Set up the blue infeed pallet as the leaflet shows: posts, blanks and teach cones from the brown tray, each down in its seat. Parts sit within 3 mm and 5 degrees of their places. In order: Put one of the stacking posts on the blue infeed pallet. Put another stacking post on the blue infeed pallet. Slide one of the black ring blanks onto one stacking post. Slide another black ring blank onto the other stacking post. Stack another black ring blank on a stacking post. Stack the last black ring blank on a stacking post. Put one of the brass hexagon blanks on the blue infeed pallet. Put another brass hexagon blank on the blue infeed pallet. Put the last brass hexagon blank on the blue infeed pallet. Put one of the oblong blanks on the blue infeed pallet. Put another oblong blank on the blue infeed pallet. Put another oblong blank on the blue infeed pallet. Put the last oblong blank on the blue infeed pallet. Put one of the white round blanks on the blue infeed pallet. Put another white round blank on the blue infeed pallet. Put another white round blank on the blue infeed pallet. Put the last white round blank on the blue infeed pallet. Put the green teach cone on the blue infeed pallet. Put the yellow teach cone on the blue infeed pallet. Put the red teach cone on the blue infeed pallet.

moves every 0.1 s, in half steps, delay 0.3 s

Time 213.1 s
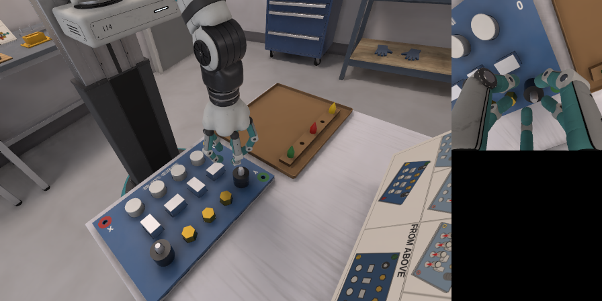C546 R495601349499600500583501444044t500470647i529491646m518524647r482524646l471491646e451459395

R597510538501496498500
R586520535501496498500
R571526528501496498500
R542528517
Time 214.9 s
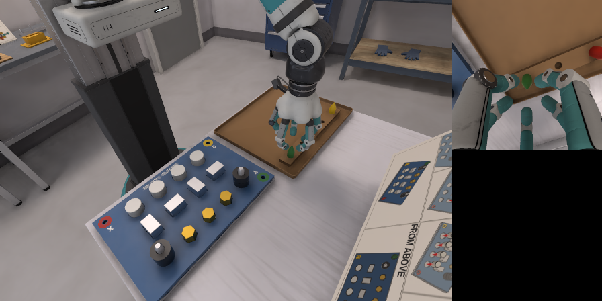C546 R534610364500600500586500449044t500470647i529491646m518524647r482524646l471491646e471477403

R497536500m497496500
R497542500t500505500i496501500m497496500r503496500l504501500
R497538500t500503500i496501500l504501500
R498528499t500501500i499500500m499500500r500499500l501500500
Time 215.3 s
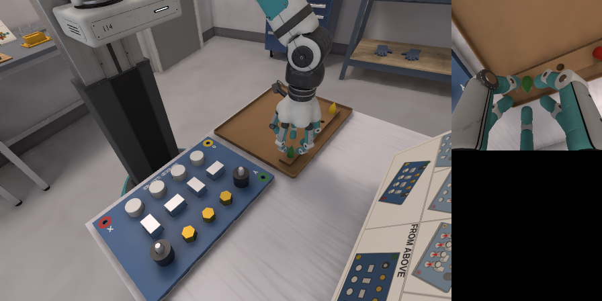C546 R534614363500600500586500449038t500473647i527491646m516522647r484522647l474491646e471479402

R497514500t500503499i496501499m496496498r503496498l504502499
Rt500501500i500500501m499499500r500499500l501500500
Ri499500499m499498499r501499499
Rt500499501i499500501m501501501r499501501l500500501
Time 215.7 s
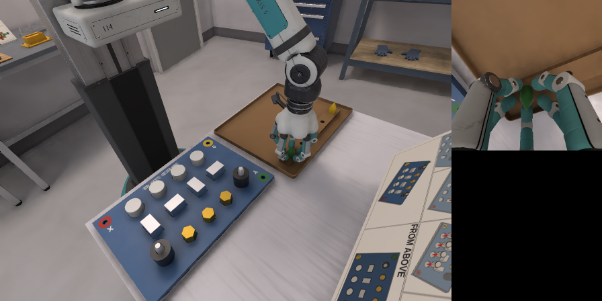C546 R534621363500600500586500449031t500477647i524492646m514519647r486519647l477492646e473486401

Rt500501500m500500501r500500501
Rt500505500i497501501m498497501r502498501l504501500
Ri495502500m497496500r503497500l505502500
Rt500505500i495502500m497495500r503496500l505502500
Rt500505500i495502500m496495500r503496500l505502500
Rt500505500i495502500m497496500r503496500l505502500
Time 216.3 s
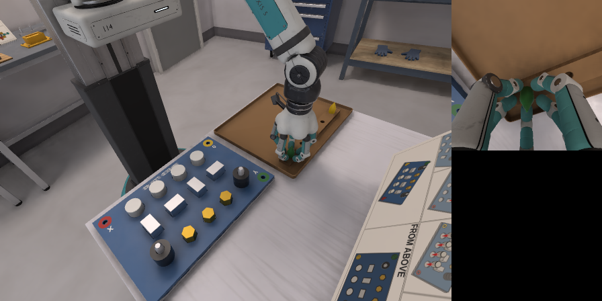C546 R534622364500600500586500449029t500478647i522493647m513518647r486518647l478493647e473486401

Rt500500499i494502500m499499500r503495500l505502500
Rt500499499i496501499r500499499l501500499
Rt500506497i494502496m495493495r504494496l506502496
Rt500511496i488504493m491488492r507490493l512504493
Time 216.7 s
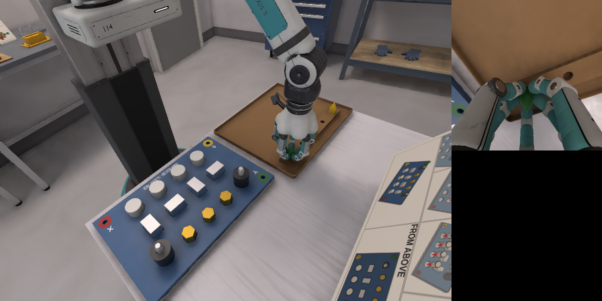C546 R534622364500600500586500449017t500484647i516495647m510514648r490514647l484495647e473486401

R497496500t500513494i484505490m489485490r510486490l516505490
R497486500
R497474498
R490462493498498499500
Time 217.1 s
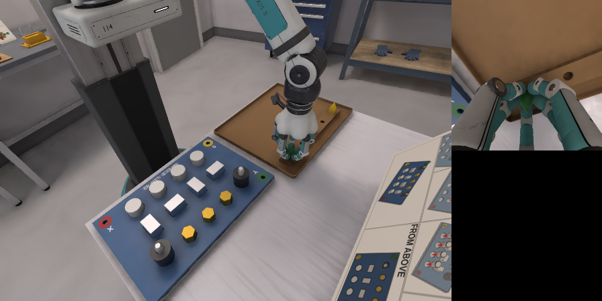C546 R534622364500600500586500449015t500485647i515495647m509513647r490513647l485495647e473486401

R478456483500496500500
R460462467500492500500
R443476450500488500500
R433488442500486500500
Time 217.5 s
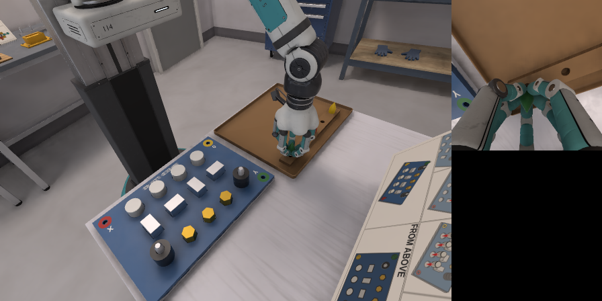C546 R534617363500600500586500450014t500485647i514495647m509513647r491513646l485496646e472482402

R432498444500486500500
R442506451500488500500
R454510461500492500500
R472516477499496502500
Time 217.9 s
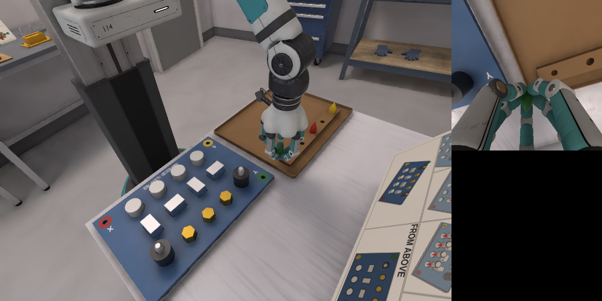C546 R523611353500600500590500457014t500485647i514495647m509513647r491513646l485496646e465476397

R488518493499498502500
R496512499t500512493i486505491r510487491
hold
hold
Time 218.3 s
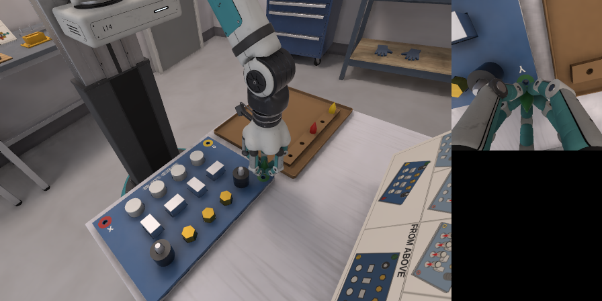C546 R513614344500600500593500463014t500485647i514495647m509513647r491513646l485496646e461476391

hold
R499500504
R499502504
R500504503
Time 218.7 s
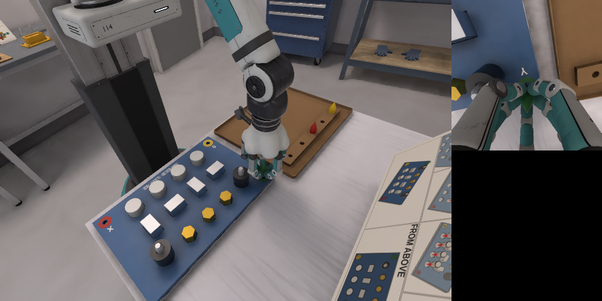C546 R512616344500600500593500463014t500486646i514496646m509513647r491513646l485496646e462478391

R499506502
R497508500
R497510500t500512493l514505492
R497510500
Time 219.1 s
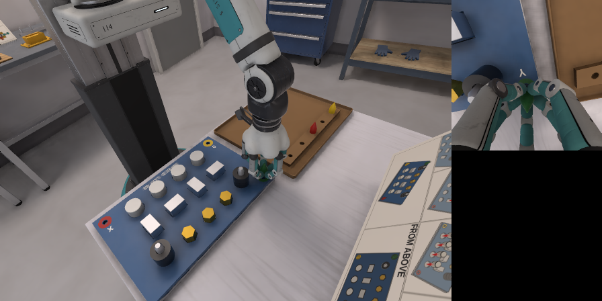C546 R513617345500600500593500463014t500486646i514496646m509513647r491513646l485496646e462478391

R497508500
R497506500
hold
hold
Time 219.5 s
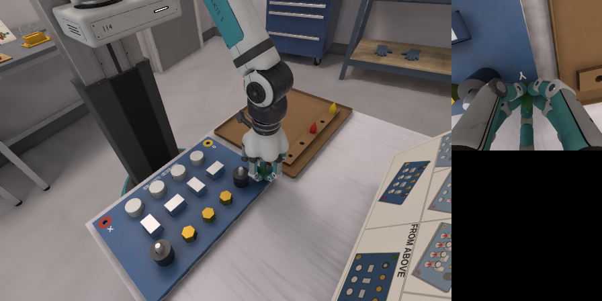C546 R513619345500600500593500463014t500486646i514496646m509513647r491513646l485496646e462480390

hold
Rt500507496i493502496m495492495r505494496l507502496
Rt500499500i499500500m500499500r500499500l501500500
Ri501500500m500501500r500501500l499500500
Rm500501500r500501500
Rt500500499i501500499m500501499r500501499l499500499
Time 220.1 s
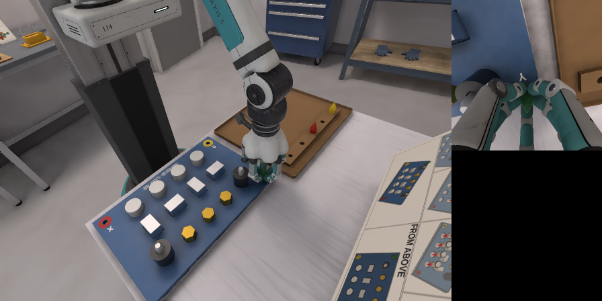C546 R513620345500600500593500463015t500485646i515496647m509513647r491513647l485496646e463480390

Rt500499499m501501499r499501499
Rt500495499i504499499m503503499r497503499l496498499
Rt500495500l496499500
Rt500497500i503499500m502502500r498502500
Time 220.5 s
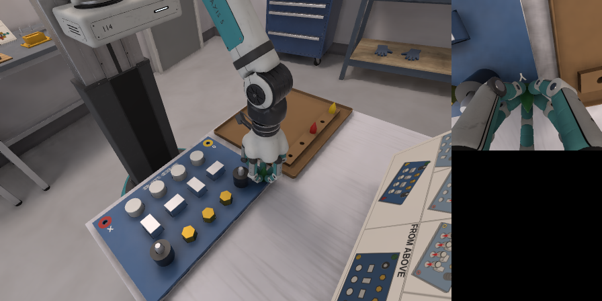C546 R513620345500600500593500463018t500484647i516495647m510515648r490515647l484495647e463480390

Rt500499501r500500501l499499501
R500490500
R500478500
R497462500
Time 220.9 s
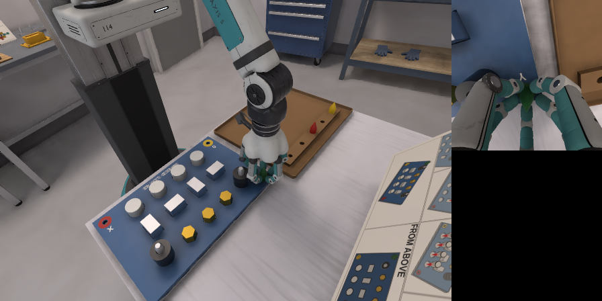C546 R513620345500600500593500463026t500479646i520494646m513517647r487517646l480494646e463480390

R497446500
R502446507
R512458517
R529472532
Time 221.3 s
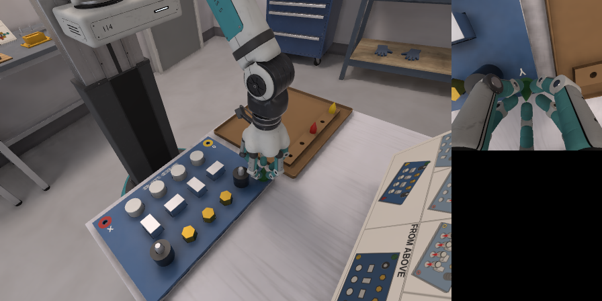C546 R513614345500600500593500463026t500479647i520494646m513517647r488517647l480493647e462477391

R548482549
R560492563
R567496570
R570498573
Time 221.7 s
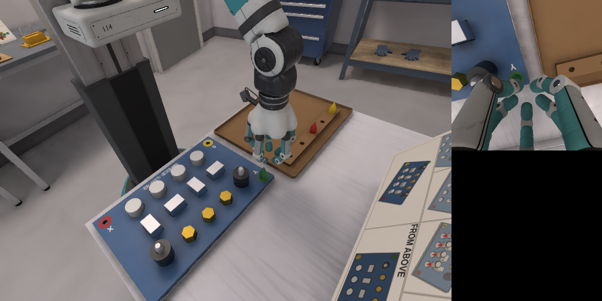C546 R516606349500600500593500463026t500479647i520494646m513517647r488517647l480493647e461471395

R572498574
R570498573
R570498573
R570498573
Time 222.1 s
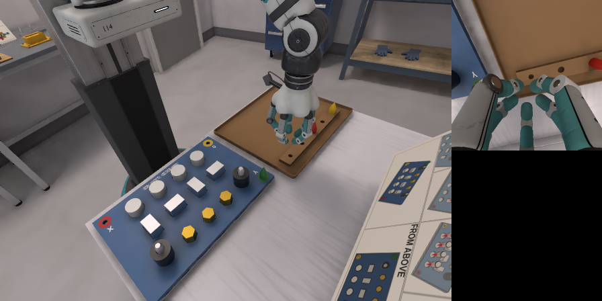C546 R534605366500600499593500463026t500479647i520494646m513517647r488517647l480493647e469473404

R570498573
R569496572
R569498572
R570498573
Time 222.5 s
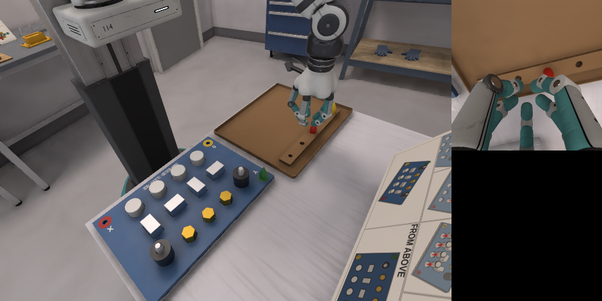C546 R550606382499600499593500463026t500479647i520494646m513517647r488517647l480493647e476478413

R570500573
R566502569
R557508560
R542514544
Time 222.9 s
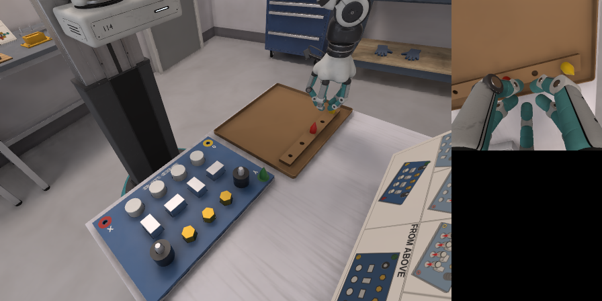C546 R566605399499600500593500463026t500479647i520494646m513517647r488517647l480493647e483486422

R522518524
R507514510
hold
R497498500
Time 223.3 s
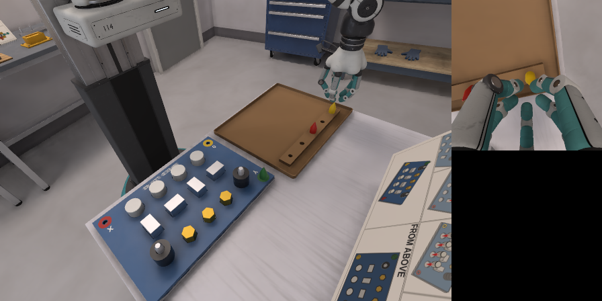C546 R578608411499600500593500463026t500479647i520494646m513517647r488517647l480493647e487500429

hold
hold
R497510498
R497522498
R496534499
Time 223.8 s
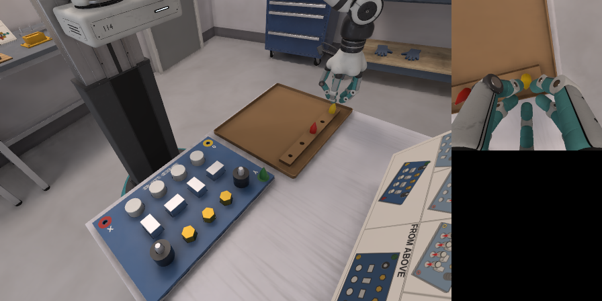C546 R579610411500600500593500463026t500479647i520494646m513517647r488517647l480493647e488503429

R496540499
R496538499
R497528500
R497512500
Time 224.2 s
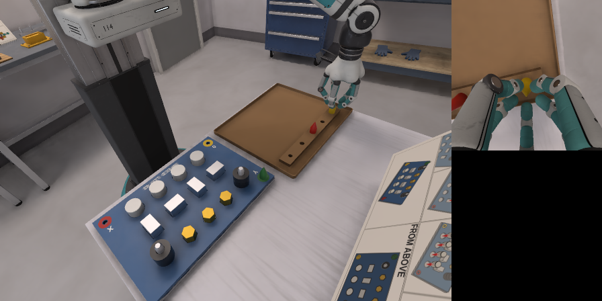C546 R579616411500600500593500463026t500479647i520494646m513517647r488517647l480493647e488508429

hold
hold
hold
R497498500t500502500i499500501m499498500r502498500l502501500
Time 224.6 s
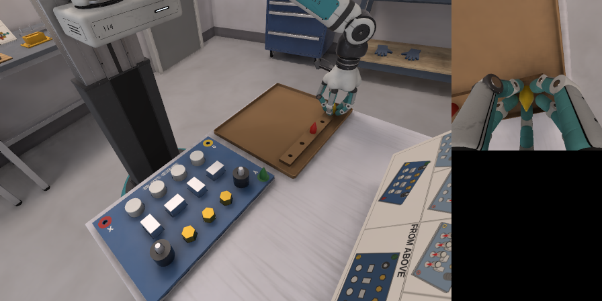C546 R579622411500600500593500463026t500479647i520494646m513517647r488517647l480493647e488514429

Rt500505500i496501501m497496500r503495500l505502500
Rt500505500r503495500
Rt500505500i494501500m497496500r504495500l505502500
Rt500500499i494502500m497496500r504495500l506502500
Ri499500499m496495499r501499499l501500499
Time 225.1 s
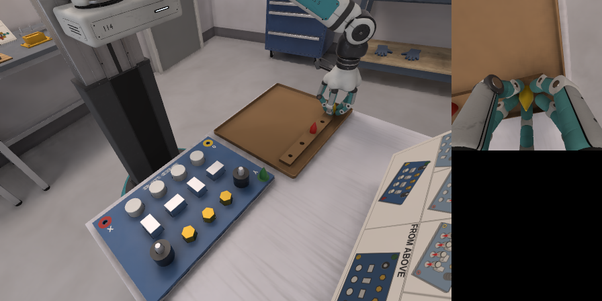C546 R579622411500600500593500463024t500480647i520494647m512517647r488516647l481494647e488514429

Rt500505497i494502496m497496497r504495496l505501497
Rt500510496i488504492m494492494r507491493l510503493
Rt500514494i483506490m492488491r510486490l516505490
Ri483505490m491488491
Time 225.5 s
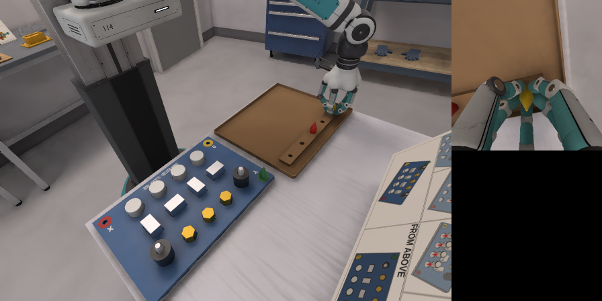C546 R579621411500600500593500463017t500482647i517495649m509513648r491512648l485495648e488514429

R496494499
R496482499
R493470500
R476462495
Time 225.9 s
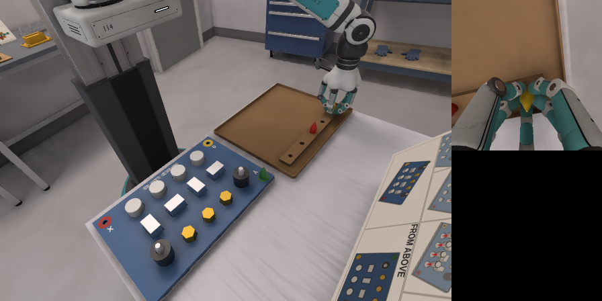C546 R579622411500600500593500463014t500484647i516496647m509512647r491511647l486496646e488514429

R457460488
R434466481
R415478476
R405486474i483503491m493487491
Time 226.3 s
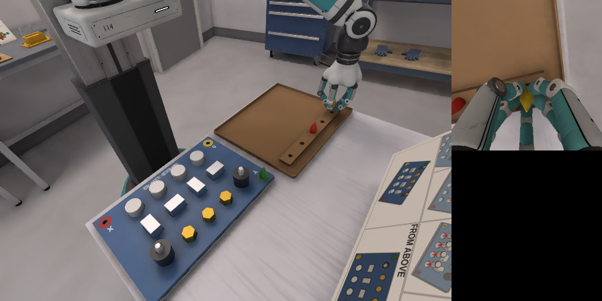C546 R577617411500600500593500463014t500484647i516496647m508512646r491511647l486496646e488506429

R398490473
R394494471
R394496471
R394498471
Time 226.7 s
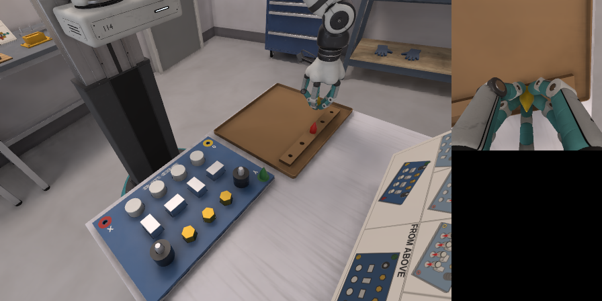C546 R560612405501600500593499463014t500484647i516496647m509512646r491511647l486496646e483484425

R397498470
R397498470
R394498471500500500500
R394498471
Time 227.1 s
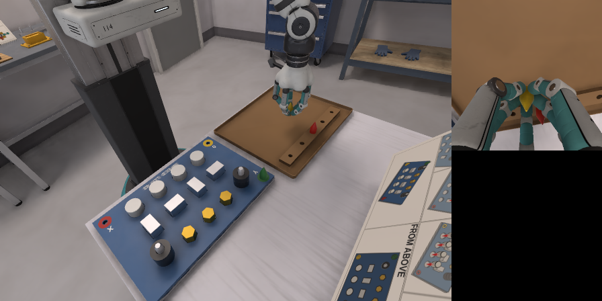C546 R537611399501600500593499463014t500484647i516495647m509512646r491511647l486496646e475469420

R397498470
R397500470
R396500472
R396500472
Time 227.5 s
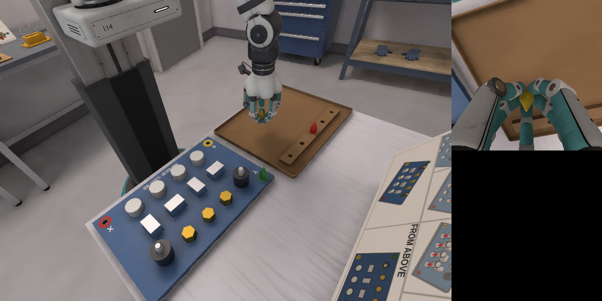C546 R517611393501600500593499463014t500484647i516495647m509512646r491511647l486496646e467460415

R397500470
R408504473
R421510478
R448516486
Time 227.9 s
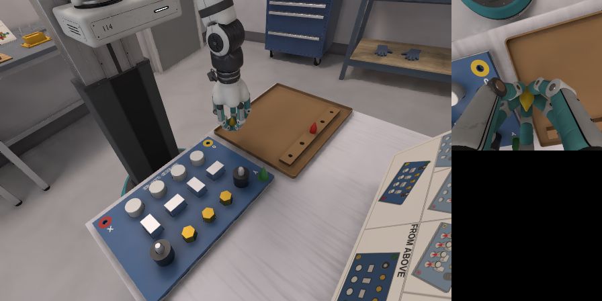C546 R491612385501600500593499463014t500484647i516495647m509512646r492511647l486496646e458455408

R475520494
R491514498
hold
hold
